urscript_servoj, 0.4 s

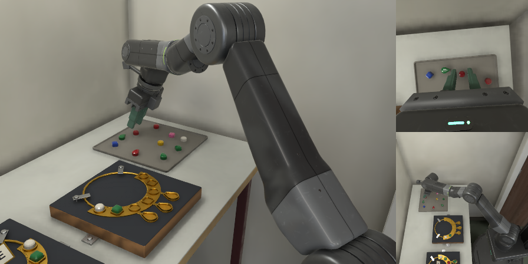R joints 35 55 44 12 61 -32, 658 -447 843, 37 -4 -93, -12 -99 0, 26. Torso joints 307. Base. Camera 150 451 1286, 30 -86 -42, -94 -35 5
servoj([0.6095, 0.9653, 0.7698, 0.2057, 1.0701, -0.5588])
rq_move(195)
set_torso([0.307])
set_base([0.000, 0.000, 0.0000])

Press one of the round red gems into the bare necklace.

servoj([0.6081, 0.9669, 0.7863, 0.2071, 1.0521, -0.5617])
